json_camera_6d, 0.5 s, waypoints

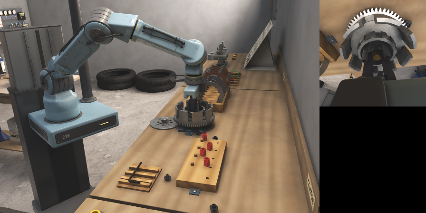R 128 -2 1088, 5 93 36, -31 35 -88, 17. Base. Camera 460, -5 -93 -35
{"arm": {"position": [0.128, -0.002, 1.088], "rotation": [0.949, 0.065, -0.310, -0.312, 0.355, -0.881], "gripper": 0.017}, "base": [0.000, 0.000, 0.000]}

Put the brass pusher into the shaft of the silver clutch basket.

{"arm": {"position": [0.128, 0.001, 1.089], "rotation": [0.948, 0.064, -0.311, -0.313, 0.351, -0.883], "gripper": 0.007}, "base": [0.000, 0.000, 0.000]}
